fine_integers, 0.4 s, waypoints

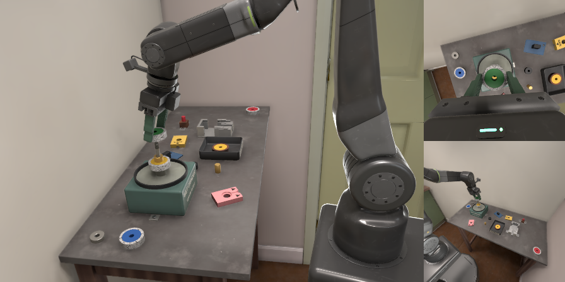R 564 19 1100, 29 1 -96, 4 -100 0, 54. Base. Camera 118 685 1447, 36 -82 -44, -93 -37 -7
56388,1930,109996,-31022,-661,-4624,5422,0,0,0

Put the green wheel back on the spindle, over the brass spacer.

56432,1928,109729,-31024,-658,-4668,4433,-1,1,0
